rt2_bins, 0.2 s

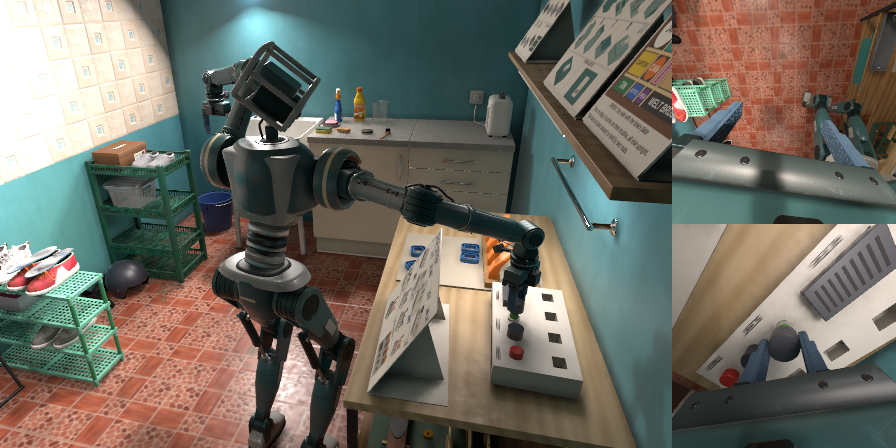R 89 -734 117, 0 0 -100, 95 -30 0, 40. L 314 474 412, 0 0 -100, 0 -100 0, 110. Base. Camera -1070 -838 870, 79 45 -43, 49 -87 -3

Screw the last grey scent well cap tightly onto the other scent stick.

0 128 128 124 128 128 128 185 128 128 128 128 128 128 0 128 128 128
